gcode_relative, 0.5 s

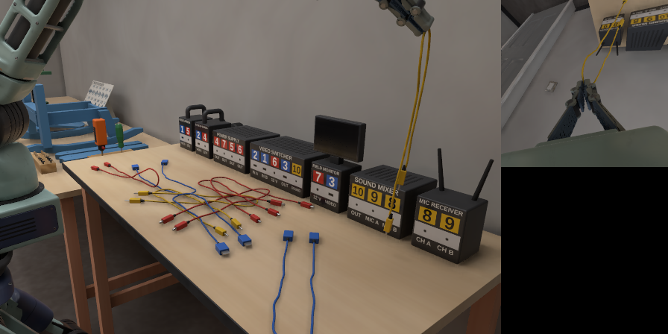R 516 -595 447, 52 -56 -65, 28 83 -48, 3. Base. Camera -172 -876 415, 69 66 -30, 69 -72 0

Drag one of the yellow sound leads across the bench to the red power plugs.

G91 G1 X12.7 Y75.3 Z-112.0 A17.4 B11.4 C2.3 S0.0
